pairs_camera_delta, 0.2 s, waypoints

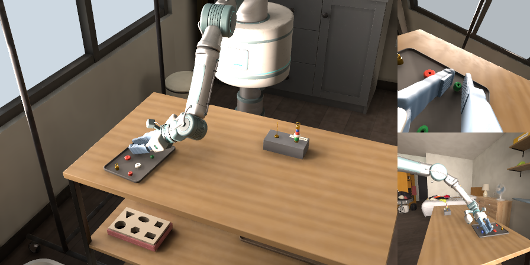R -217 38 1684, -79 22 57, 34 -61 71, 21. Base. Camera 989, -3 -83 -56

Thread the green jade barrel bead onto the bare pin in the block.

position x=+0 y=+0 z=+0 rotation rx=-0.3 ry=+0.4 rz=+0.2 grip=-9 | base forward=+1 left=+0 turn_left=+0.0
